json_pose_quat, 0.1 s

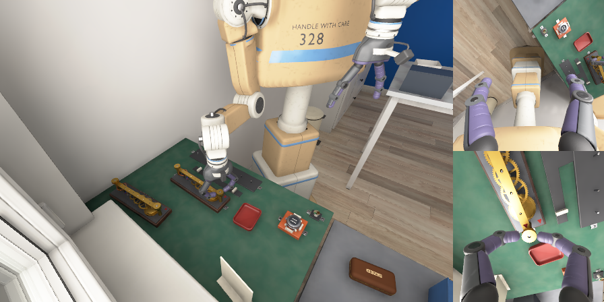R 241 -404 889, -1 0 -100, -19 98 1, 26, tips 0 -21 130, 0 21 130. L 283 -29 1191, 0 0 -100, 0 -100 0, 126, tips 0 75 146, 0 -74 147. Base. Camera 679 -502 1448, -74 21 -64, 29 96 -2
{"right": {"position": [0.241, -0.404, 0.889], "rotation": [0.003, 0.096, -0.995, -0.002], "gripper": 0.026, "thumb": [0.000, -0.021, 0.130], "index": [0.000, 0.021, 0.130]}, "left": {"position": [0.283, -0.029, 1.191], "rotation": [0.001, -1.000, 0.000, 0.001], "gripper": 0.126, "thumb": [0.000, 0.075, 0.146], "index": [0.000, -0.074, 0.147]}, "base": [0.000, 0.000, 0.000]}

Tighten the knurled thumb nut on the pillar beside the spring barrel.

{"right": {"position": [0.242, -0.403, 0.890], "rotation": [0.003, 0.094, -0.996, -0.002], "gripper": 0.016, "thumb": [0.000, -0.015, 0.130], "index": [0.000, 0.016, 0.130]}, "base": [0.000, 0.000, 0.001]}
